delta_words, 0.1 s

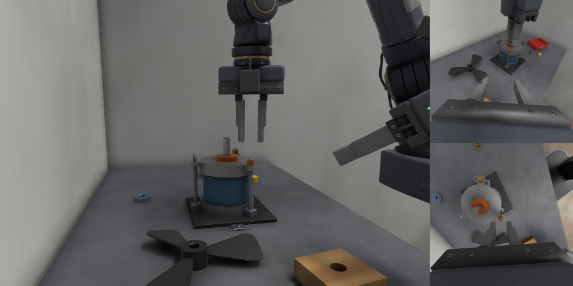R 65 74 564, 0 100 1, 98 0 -19, 24. L 187 78 419, -64 53 55, 65 0 76, 56. Base. Camera 235, 0 15 99, 100 1 0

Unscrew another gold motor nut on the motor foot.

R down 15 away 1 cw 4 L right 0 B500500500
